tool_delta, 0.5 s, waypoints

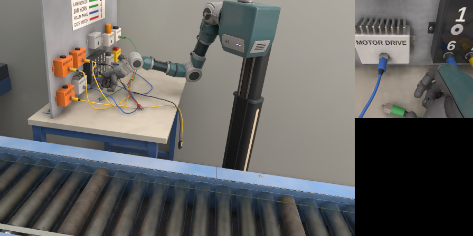R -316 599 1493, -24 84 -49, -89 1 45, 13, tips 18 27 106, 18 66 107, 7 44 74, -10 40 66, -22 40 59. Base. Camera 1486, 4 43 90, 100 -9 0

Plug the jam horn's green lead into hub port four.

R502499549500500500499t500500500m500500499r500500500l500500500
